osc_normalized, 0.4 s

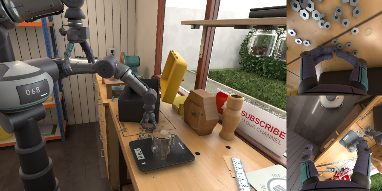R 324 23 357, 0 0 -100, 0 100 0, 83, tips 0 -50 96, 8 49 97, -8 49 97. L 425 308 1, 0 0 -100, -98 -18 0, 5, tips 0 9 83, 8 -8 84, -8 -7 84. Camera 722 -346 462, -42 83 -37, 89 46 3

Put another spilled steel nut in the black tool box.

[0.000, 0.000, 0.000, 0.000, 0.000, 0.000, -1.00, 0.000, 0.000, 0.000, 0.000, 0.000, 0.000, 0.000, 0.000, 0.000, -0.096, -0.002, 0.432, 0.000, 0.000, 0.000, 0.96, 0.000, -0.009, 0.004, 0.000, -0.004, 0.004, 0.000, 0.008, 0.004]
